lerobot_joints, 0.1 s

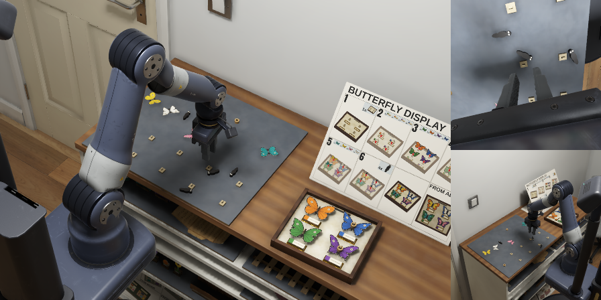R joints 8 32 100 0 48 77, 455 -57 87, 0 -1 -100, -100 -9 0, 26. Torso joints 527. Base. Camera -619 -777 1443, 59 37 -72, 55 -83 3
{"j1.pos": 8.1, "j2.pos": 31.8, "j3.pos": 100.0, "j4.pos": -0.4, "j5.pos": 47.8, "j6.pos": 77.0, "grip.pos": 24, "t1.pos": 526.6, "forward.pos": 0.0, "left.pos": 0.0, "turn_left.pos": 0.0}

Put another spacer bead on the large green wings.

{"j1.pos": 0.9, "j2.pos": 30.8, "j3.pos": 101.7, "j4.pos": 0.5, "j5.pos": 47.4, "j6.pos": 83.0, "grip.pos": 24, "t1.pos": 526.6, "forward.pos": 0.0, "left.pos": 0.0, "turn_left.pos": 0.0}
